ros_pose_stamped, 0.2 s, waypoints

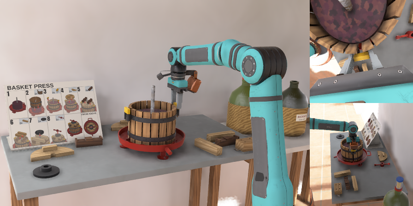R 735 -94 198, 0 1 -100, 99 -16 0, 44. Base. Camera -639 972 660, 80 -55 -26, -56 -83 4
pose: {position: {x: 0.7345, y: -0.0937, z: 0.1976}, orientation: {x: -0.762, y: -0.648, z: -0.003, w: 0.003}}
gripper: {position: 0.0442}
base: {forward: 0.0000, left: 0.0000, turn_left: 0.000}

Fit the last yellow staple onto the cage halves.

pose: {position: {x: 0.7346, y: -0.0930, z: 0.1973}, orientation: {x: -0.762, y: -0.648, z: -0.003, w: 0.003}}
gripper: {position: 0.0559}
base: {forward: 0.0000, left: 0.0002, turn_left: 0.000}
